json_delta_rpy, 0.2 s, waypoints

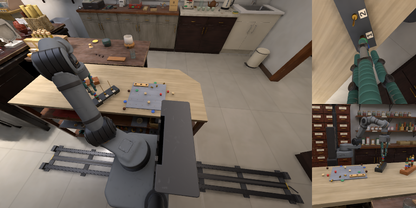R 444 -360 124, 1 -1 -100, -99 17 -1, 30. Camera -53 96 661, 6 -59 -81, -100 -10 0

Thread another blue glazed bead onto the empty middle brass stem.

{"arm": {"position": {"x": -1.0, "y": -0.1, "z": 15.0}, "rotation": {"roll": 0.0, "pitch": 0.0, "yaw": 0.5}, "grip": 0.33}}
